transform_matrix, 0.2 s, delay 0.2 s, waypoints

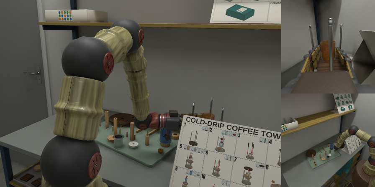R 577 -348 1007, 16 -99 0, -99 -16 1, 62. Base. Camera -361 -225 1397, 94 17 -28, 19 -98 2
matrix: 0.006 -0.987 0.161 0.577 0.004 -0.161 -0.987 -0.348 1.000 0.007 0.003 1.007; gripper: 0.062
base: 0.000 0.000 0.000

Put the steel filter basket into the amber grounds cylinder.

matrix: 0.003 -0.987 0.160 0.577 0.001 -0.160 -0.987 -0.345 1.000 0.003 0.000 1.011; gripper: 0.066
